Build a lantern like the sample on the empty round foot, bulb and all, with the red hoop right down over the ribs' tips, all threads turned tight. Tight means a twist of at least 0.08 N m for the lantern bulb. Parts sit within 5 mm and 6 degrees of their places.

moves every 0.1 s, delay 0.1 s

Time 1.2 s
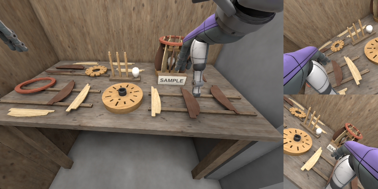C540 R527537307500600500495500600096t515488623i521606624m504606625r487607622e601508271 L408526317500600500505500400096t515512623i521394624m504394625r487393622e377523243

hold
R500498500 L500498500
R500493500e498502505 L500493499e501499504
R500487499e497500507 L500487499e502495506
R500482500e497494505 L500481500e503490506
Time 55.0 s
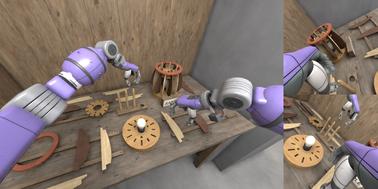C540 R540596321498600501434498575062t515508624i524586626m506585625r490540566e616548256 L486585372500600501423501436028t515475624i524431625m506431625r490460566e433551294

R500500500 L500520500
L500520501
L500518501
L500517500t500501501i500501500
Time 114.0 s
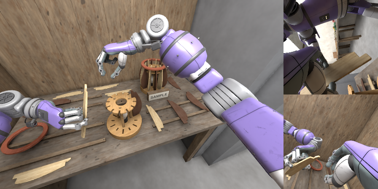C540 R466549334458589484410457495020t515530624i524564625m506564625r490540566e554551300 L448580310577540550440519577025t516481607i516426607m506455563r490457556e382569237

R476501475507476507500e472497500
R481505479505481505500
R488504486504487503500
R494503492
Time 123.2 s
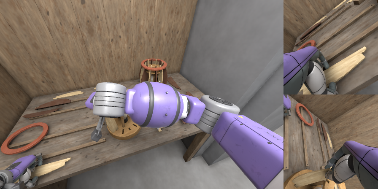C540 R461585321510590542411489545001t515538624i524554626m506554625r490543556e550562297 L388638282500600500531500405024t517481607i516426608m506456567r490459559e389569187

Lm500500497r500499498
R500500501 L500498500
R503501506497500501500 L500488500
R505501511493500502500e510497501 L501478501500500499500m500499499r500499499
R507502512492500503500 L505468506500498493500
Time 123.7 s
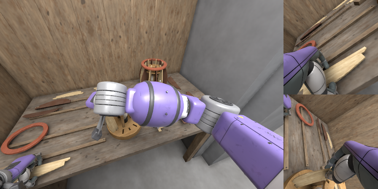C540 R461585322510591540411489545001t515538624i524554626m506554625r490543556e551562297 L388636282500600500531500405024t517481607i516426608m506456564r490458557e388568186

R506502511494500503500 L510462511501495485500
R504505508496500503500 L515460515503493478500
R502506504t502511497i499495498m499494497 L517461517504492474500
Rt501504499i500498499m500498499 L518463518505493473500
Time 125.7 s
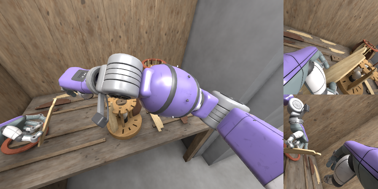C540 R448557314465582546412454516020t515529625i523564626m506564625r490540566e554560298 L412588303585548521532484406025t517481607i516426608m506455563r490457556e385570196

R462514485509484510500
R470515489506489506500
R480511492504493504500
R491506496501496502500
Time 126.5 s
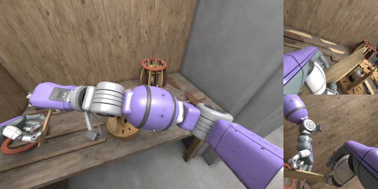C540 R428561305436564542424438480020t515529625i523564626m506564625r490540566e547568295 L412588303585548521532484406025t517481607i516426608m506455563r490457556e385570195

R491510506
R489513508
R490513508t500504500i500497500m500497500
R491513508t500506500i500495500m500495500
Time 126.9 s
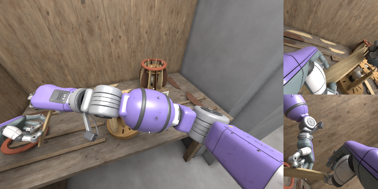C540 R425564307436564543424438481020t515529625i523564626m506564625r490540566e545570294 L412588303585548521532484406025t517481607i516426608m506455563r490457556e385570195

R492510506t500506500i500495500m500495500
R496505503t500506500i500494500m500495500
R499502501t500505500i500494500m500495500
Rt500505500i500494500m500495500
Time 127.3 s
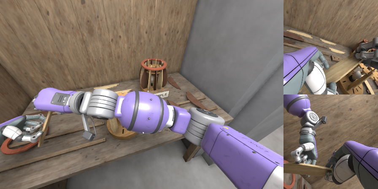C540 R422568310436564543424438481008t515536625i523559626m506559625r490540566e543571293 L412588303585548521532484406025t517481607i516426608m506455563r490457556e385570195

Ri500494500m500495500
Rt500504499i500497499m500499499
Rt501510497i499495498m500497498r500500499 Lt499495499i501505498
Rt502516494i498494497m499495497r500500497 Lt500498500i500502500
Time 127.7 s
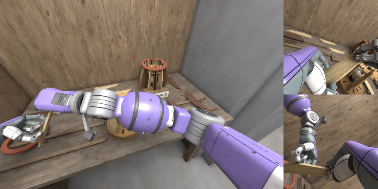C540 R422568310436564543424438481003t515537626i524554627m506555626r490540566e543571293 L412588303585548521532484407025t517481607i516426608m506455563r490457556e385570195

Rt502516494i498492497m499494497 Lt500501500i500499500
Ri498492496r500500497 Li500498500
Rm500493497r500500497 Lt500502500i500497500
Lt499506505i499494504m500501504r500502504
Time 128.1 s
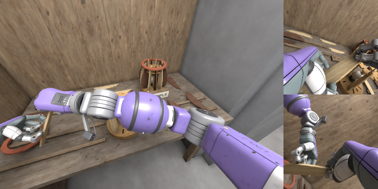C540 R422569310436564543424438481001t515539625i524555626m506556625r490540563e543571293 L412588303585548521532484406026t516481607i516426608m506455563r490457556e385570195

Rr500500497 Lt499506504m500501507r500501505
Lm500501508r500501505
Rr500501497 Lm500500506r500501505
Lm500500504r500501505
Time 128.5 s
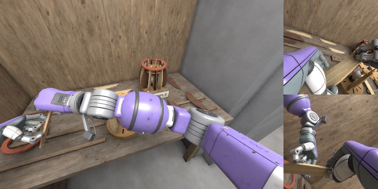C540 R422569310436564543424438481001t515539624i524555625m507556626r490540559e543571293 L412588303585548521532484406034t515487611i515420612m506457569r490458560e385570195

L498499500m500500503r500501504
Rm499493496r500501499 L492495498
R502499500 L485491496
R511496498502501497500 L483491496
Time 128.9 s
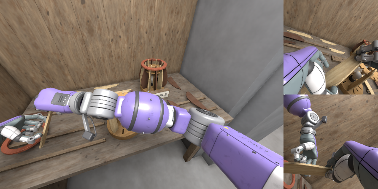C540 R422568310436564543424438481001t515539624i524555625m507556625r490541557e543571293 L410587302585548520532484406034t515488611i515420612m506457574r490460566e385570195

R524492495505502494500r500501499 L485492497
R538488494508502491500 L492495498
R549485495509501488500
R554485498509499486500
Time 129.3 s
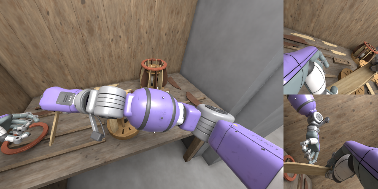C540 R432565308443566549419446478001t515539624i524555625m506556625r490543556e551567295 L404583301585548521532484406034t515488611i515420612m506457574r490460566e385569195

R557488502510497485500
R558495508510494485500
R558503512510491485500e557453488
R555514514510490488500e554464480
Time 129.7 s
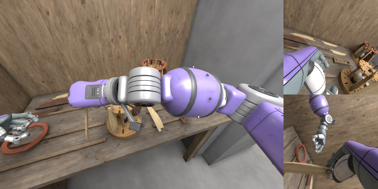C540 R457561309455568557411468468001t515539624i524555625m506556625r490543556e573550296 L404583301585548521532484406034t515488611i515420612m506457574r490460566e385569195

R553524516510488491500e549478475
R547533516510488494500e541492474
R537534514510489497500
R526529511508492498500
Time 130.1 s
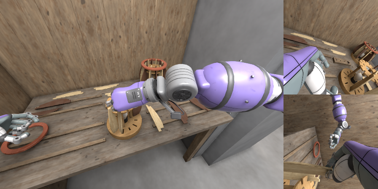C540 R480570316454565561415487449001t515539624i524555625m506556625r490543556e594540286 L404583301585548521532484406034t515488611i515420612m506457574r490460566e385569195

R518522508506494499500
R509512503
hold
hold
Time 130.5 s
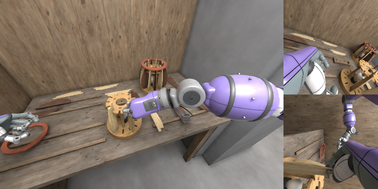C540 R488580319449560562420493441001t515539624i524555625m506555625r490543556e600543281 L404583301585548521532484406034t515488611i515420612m506457574r490460566e385569195

R496505505502504500500
R494509509503506500500
R495508506502504500500
R499507502
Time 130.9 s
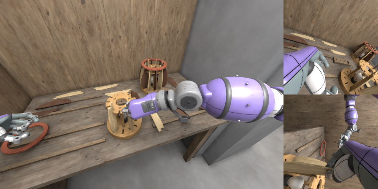C540 R487582321452559565417494444001t515539624i524555625m506555625r490543556e598544282 L404583301585548521532484406034t515488611i515420612m506457574r490460566e385569195

hold
hold
hold
R499500499
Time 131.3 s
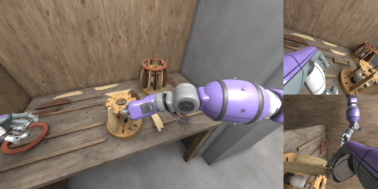C540 R487584322453558566416495445001t515539624i524555625m506555625r490543556e598545282 L404583301585548520532484406034t515488611i515420612m506457574r490460566e385569195

R498501498
R498503499500500501500
R499504500
R500505500
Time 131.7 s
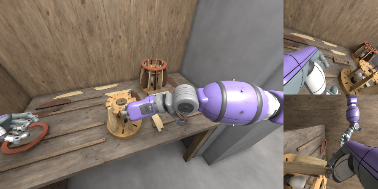C540 R486585321453558566416494445001t515539624i524555625m506555625r490543556e598546282 L404583301585548520532484406034t515488611i515420612m506457574r490460566e385569195

R500505500
hold
hold
hold
R498501506496500498500
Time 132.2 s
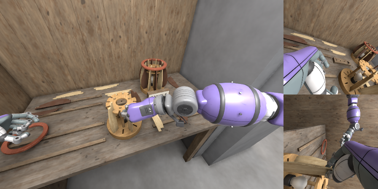C540 R486586321453558566416494445001t515539624i524555625m506556625r490543556e598547282 L404583301585548521532484406034t515488611i515420612m506457574r490460566e385569195

R496501511493500497500e489486512
R494501513493500496500
R494501512494500496500
R496503507496500498500
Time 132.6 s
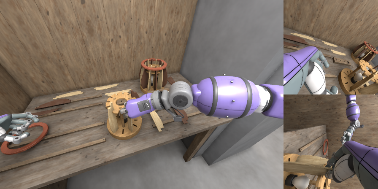C540 R485586324454564562416493446001t515539624i524555625m506555625r490543556e594543286 L404583301585548521532484406034t515488611i515420612m506457574r490460566e385569195

R498506503498500499500t502511496i499494498m500495498
Rt501504499i500498500m500498500
Rt500499500i500501500m500501500
R500500500t500499500i500501500m500501500
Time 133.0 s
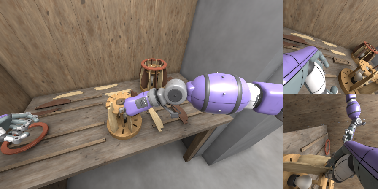C540 R483588327456568559416493446002t515539625i524555626m506556625r490543556e591543288 L404583301585548520532484406034t515488611i515420612m506457574r490460566e385569195

Rt500498500i500502500m500502500
Rt500498500i500503500m500503500
Rt500494500i500506500m500506500r500499502
Rm500504500r500499505
